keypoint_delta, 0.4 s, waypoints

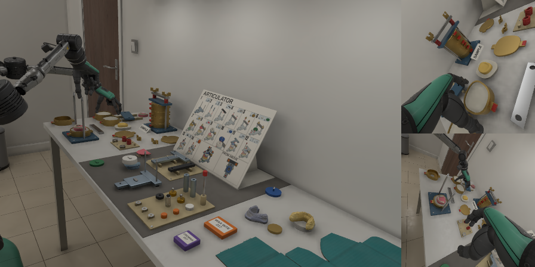R -436 256 1213, 1 100 -1, 16 1 99, 55, tips 15 12 125, 24 81 125, 7 81 126, -10 40 66, -22 39 59. L -475 445 1663, -2 100 9, -100 -1 -6, 96, tips 15 12 123, 23 -104 125, 6 -105 125, -10 -40 67, -21 -39 60. Base. Camera 513, 2 31 95, 100 -6 0

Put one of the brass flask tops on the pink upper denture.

R529494447508500505481500497t500500500i500499500m500501500r500500499l500500500 L514511500501501500501499505t500500501i500498500m500500500r500500500l500500500 B500500500
